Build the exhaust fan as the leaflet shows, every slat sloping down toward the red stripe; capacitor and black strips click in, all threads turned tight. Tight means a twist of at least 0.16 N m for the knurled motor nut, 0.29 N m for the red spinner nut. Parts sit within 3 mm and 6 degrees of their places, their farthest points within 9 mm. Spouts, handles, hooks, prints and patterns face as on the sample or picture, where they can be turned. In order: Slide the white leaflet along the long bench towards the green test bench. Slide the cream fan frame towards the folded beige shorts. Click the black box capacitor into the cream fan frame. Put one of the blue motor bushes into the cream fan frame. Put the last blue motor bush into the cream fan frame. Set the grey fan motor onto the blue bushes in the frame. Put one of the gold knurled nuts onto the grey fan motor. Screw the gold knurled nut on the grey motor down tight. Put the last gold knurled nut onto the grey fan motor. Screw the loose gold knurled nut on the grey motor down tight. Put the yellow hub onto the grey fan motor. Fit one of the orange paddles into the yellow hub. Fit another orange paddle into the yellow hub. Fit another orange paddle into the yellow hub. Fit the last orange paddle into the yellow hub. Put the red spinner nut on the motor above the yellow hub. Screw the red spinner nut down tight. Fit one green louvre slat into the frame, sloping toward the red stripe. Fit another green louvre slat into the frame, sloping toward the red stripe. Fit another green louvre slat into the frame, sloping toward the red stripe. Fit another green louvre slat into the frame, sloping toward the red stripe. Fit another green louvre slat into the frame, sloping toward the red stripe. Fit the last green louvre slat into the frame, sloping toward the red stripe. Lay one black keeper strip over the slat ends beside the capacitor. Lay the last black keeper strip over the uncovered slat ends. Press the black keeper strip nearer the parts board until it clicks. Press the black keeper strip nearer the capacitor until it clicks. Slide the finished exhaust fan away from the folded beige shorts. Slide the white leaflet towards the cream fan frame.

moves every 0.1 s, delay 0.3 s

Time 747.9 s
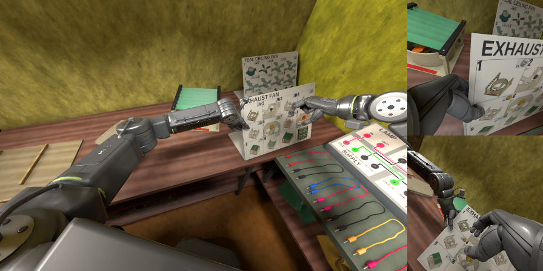C549 R577584339474594520453469583025t513520604i520558605m506558605r491534555l482533550e623565242 L547619364578562492530451418014t513475605i518448605m503448606r490447602l477445592e450582318 E514549

Lt500498499m500503500r500506500l500506500
Lt501490496i499503498m500501498l500506500
Lt502479492i499507496m500503497
Lt503470485i499511493m501506496r501505497
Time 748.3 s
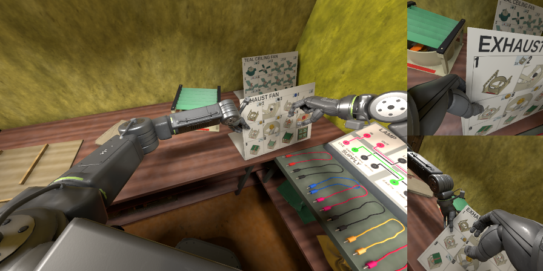C549 R577584339474594521453469582025t513520604i520558605m506558605r491534555l482533550e623565243 L548620364578561492530451418002t513470605i518454606m503456606r490455603l476452592e451583318 E514549

Li499513493r501507497
hold
Lm500507496r501507497
Li496512494
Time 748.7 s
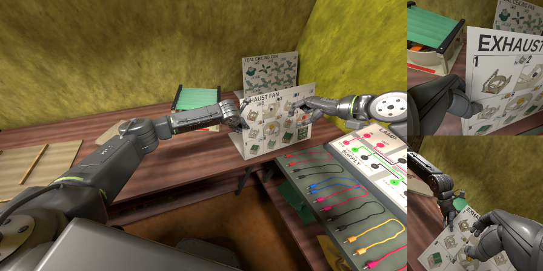C549 R577584339474594520453469582025t513520604i520558605m506558605r491534555l482533550e623565242 L548620364578562492530451418000t513467604i517457605m503456605r489457603l476458592e451583318 E514549

Lm500506497r501507496
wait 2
L495498498500501500500e496496501
L490498496
L482498494
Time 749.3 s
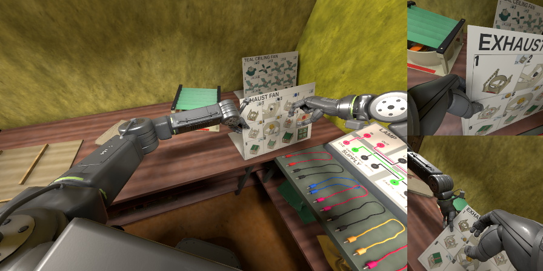C549 R577584339474594520453469582025t513520604i520558605m506558605r491534555l482533550e623565242 L548620364578562492530451418000t514467604i523458604m504457604r489458602l476458592e451583318 E514549

L476499492
L472499491t502471485i494513493r502507497
L470499490500501500500
L469499490
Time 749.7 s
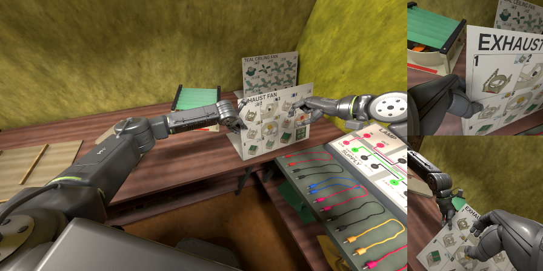C549 R577585339474594520453469582025t513520604i520558605m506558605r491534555l482533550e623565242 L545620363578562491529451418000t514467604i523458604m504457604r489458602l476458592e448582318 E514549

L469499490t504472486i499512494r502509496
L469500490499501500500
L469500490e470496495
L469500490499502500500
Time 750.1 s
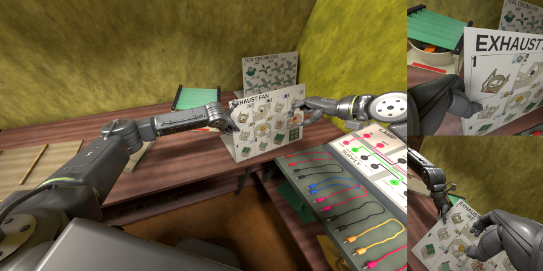C549 R577584339474594520453469582025t513520604i520558605m506558605r491534555l482533550e623566242 L536620360578562491529452417000t513467604i516457604m504457605r489457603l476458592e438583317 E514549

L469500490
L469500490
L469500489
L469500489500501500500
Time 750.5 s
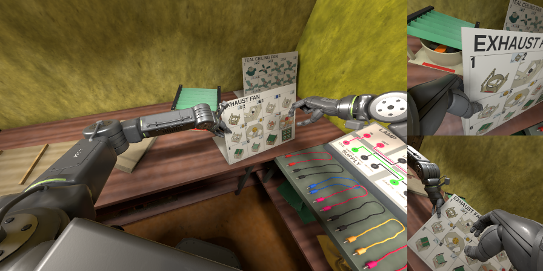C549 R577584339474594520453469582025t513520604i520558605m506558605r491534555l482533550e623565242 L526620357578562490528451417000t513467604i514457604m504457604r489458603l476458592e428582315 E514549

L469500489
L469500490t503473486i502512495
L469500490499501500500
L470500490
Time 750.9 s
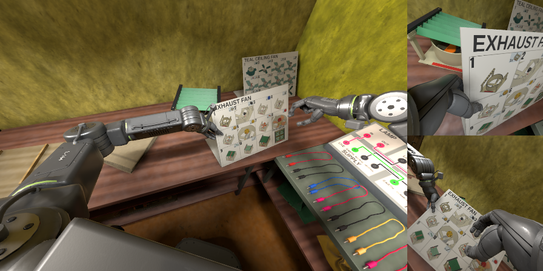C549 R577584339474594520453469582025t513520604i520558605m506558605r491534555l482533550e623565243 L516620354578562489527451417000t513467604i514457604m504457604r489458603l476458592e418582312 E514549

L470499490499501500500
L470499490
L470499490500502500500
L473500491
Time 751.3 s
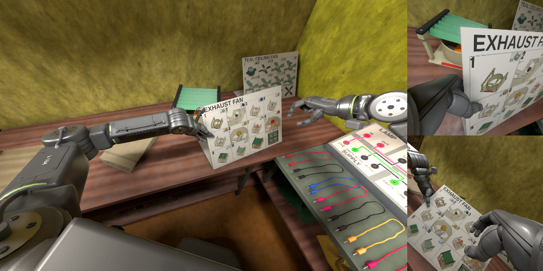C549 R577584339474594520453469582025t513520604i520558605m506558605r491534555l482533550e623566243 L508620351578561489526451417000t513466604i517456605m504457604r489458603l476458592e409580308 E514549

L477499492t502473486r503509495e482489489
L482499494
L486499495
hold
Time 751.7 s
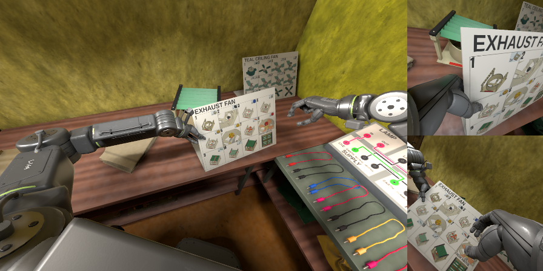C549 R577584339474594520453469582025t513520604i520558605m506558605r491534555l482533550e623566243 L497620348578561487525451416000t513466604i517456605m504457604r489458603l476458592e401578302 E514549

Lr500508495
hold
hold
Rt500497500i500503500m500504500 Lt501479491i500509496m500504498r502507496
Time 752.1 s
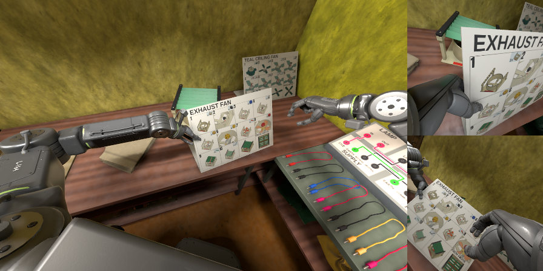C549 R577584339474594520453469582025t513520604i520558605m506558605r491534555l482533550e623565243 L493619347578561487525451416000t513466604i517456605m504457605r491458603l476458592e397575299 E514549

Rt500491500i500509500m500509500 Lt500493498i500503499m500502500r501502499
Rt500486500i500513500m500514500 Lt500501500i500499500m500499500r500499500l500499500
Rt500483500i500516500m500516500 Lt500501500i500499500m500499500r500499500l500498500
Rt500482500i500517500m500517500 Lt500501500i500498500m500498500r500498500l500497500
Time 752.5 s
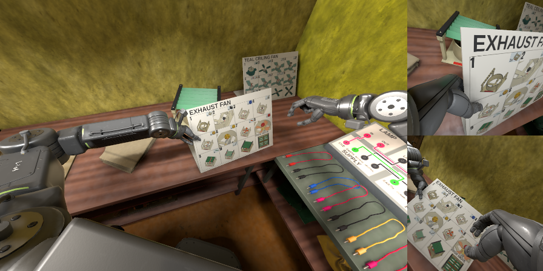C549 R577584339474594520453469582029t513519604i520560605m506560605r491534555l482533550e623565243 L493620347578561487525451416000t513467604i517456605m504456605r489458602l476458592e396575299 E514549

Rt500483499i500516499m500517500 Lt500502500i500498500m500497500r500498500l500497500
Ri500509499 L499500499t500505500i500494500m500494500r500493500l500494500
Ri500505499 Lt500510499i500489500m500489500r500487500l499486500
Lt500514499i500484500m500485500r501485500l500482500
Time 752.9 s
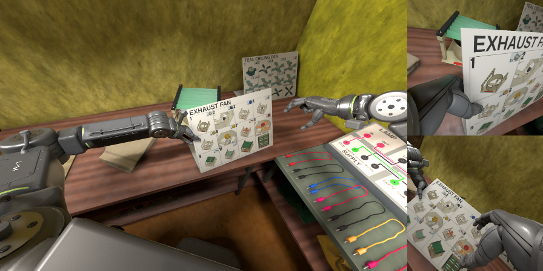C549 R577584339474594520453469582071t512498605i520581606m506581606r491534555l482533550e623565243 L493619347578561487525451416002t513469605i517454605m504454605r489456603l476456592e396575299 E514549

Rt500499500 Lt500517500i500482500m500484500r501484500l500482500
Lt500518500i501482500m500482500r500483500l500484500
Lt500518500i501482500m500481500r500480500l500483498
Lt500518500i500485501m500481500r500480500l501484495
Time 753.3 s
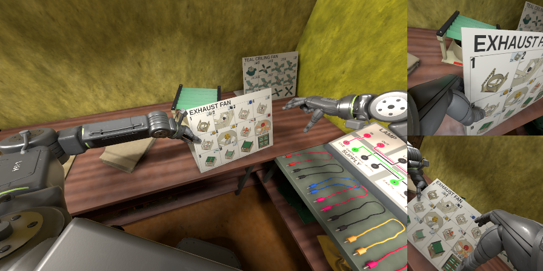C549 R577584339474594520453469582081t512490603i520589604m506589606r491534555l482533550e623565243 L493620347578561487525451416028t513481604i517440605m504441605r490442603l476439592e396575299 E514549

Lt500516499i500488500m500484500r500483499l501487494
Li500492499
Ll500496498
hold
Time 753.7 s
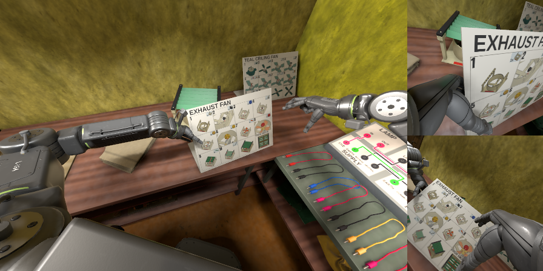C549 R577584339474594520453469582081t512489603i520589604m506589606r491534555l482533550e623565243 L493620347578561487525451416075t513504605i518417606m504417605r490417603l476418589e396575299 E514549

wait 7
L499499499
L493495499
L486491500
L479487500
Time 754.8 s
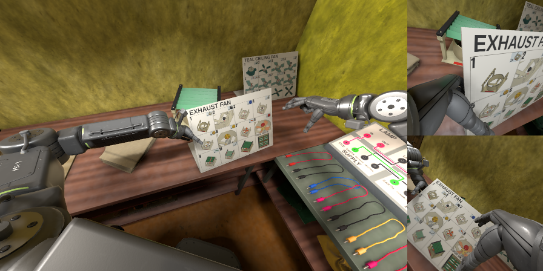C549 R577584339474594520453469582081t512489603i520589604m506589606r491534555l482533550e623565243 L493620347578561487525451416080t513511603i518413605m504410605r490410602l476412586e396575299 E514549

L474484500
L472483499500501501500
L471482497501501502500
L469482493502502504500
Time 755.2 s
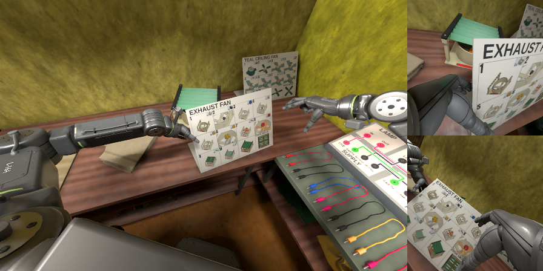C549 R577584339474594520453469582081t512489603i520589604m506589606r491534555l482533550e623565243 L488617347578561487525451416080t513511603i518413605m504410605r490410602l476412586e394573297 E514549

L467481489504503506500
L462479483506504509500
L458476477508505512500
L454474473510506513500
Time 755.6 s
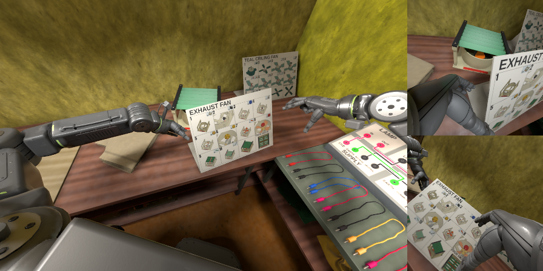C549 R577584339474594520453469582081t512489603i520589604m506589606r491534555l482533550e623565243 L479611346576564487525453415080t513511603i518413605m504410605r490410602l476412586e388568292 E514549

L454474472511507514500
L456475473511507513500
L461478476509506512500
L469483481507504509500
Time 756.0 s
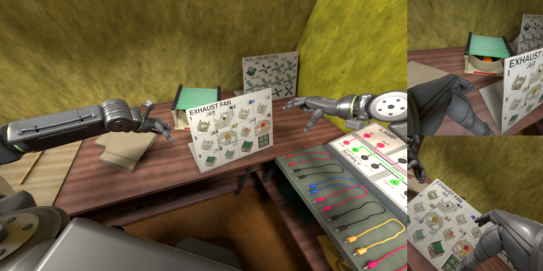C549 R577584339474594520453469582081t512489603i520589604m506589606r491534555l482533550e623565243 L465604339567574490526464410080t513511603i518413605m504410605r490410602l476412586e380560281 E514549

L478487486505503506500
L487493491503502504500
hold
hold
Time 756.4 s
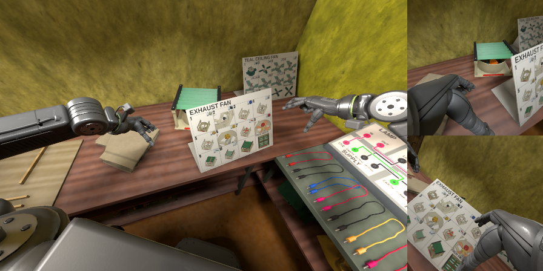C549 R577584339474594520453469582081t512489603i520589604m506589606r491534555l482533550e623566243 L452598333556582494524477406080t513511603i518413605m504410605r490410602l476412586e374552266 E514549

hold
hold
L500499499
hold
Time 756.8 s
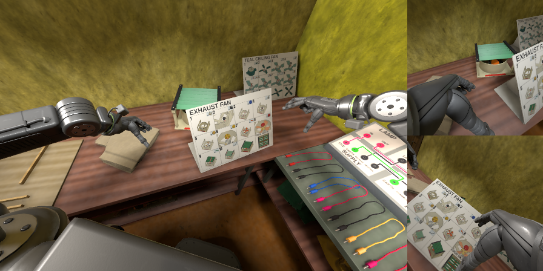C549 R577584339474594520453469582081t512489603i520589604m506589606r491534555l482533550e623566243 L450597331554584495523479405080t513511603i518413605m504410605r490410602l476412586e373550262 E514549

hold
hold
hold
hold
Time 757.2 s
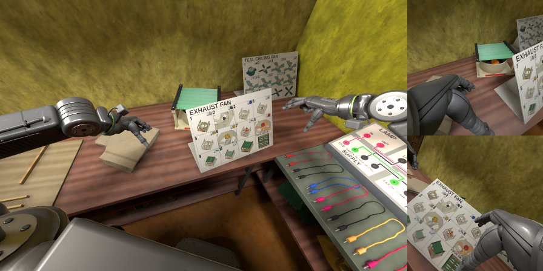C549 R577584339474594520453469582081t512489603i520589604m506589606r491534555l482533550e623566243 L450597331554584495523479405080t513511603i518413605m504410605r490410602l476412586e373550262 E514549

hold
hold
hold
hold
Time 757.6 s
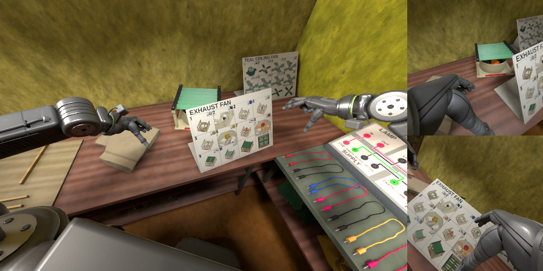C549 R577584339474594520453469582081t512489603i520589604m506589606r491534555l482533550e623566243 L450597331554584495523479405080t513511603i518413605m504410605r490410602l476412586e373550262 E514549

done
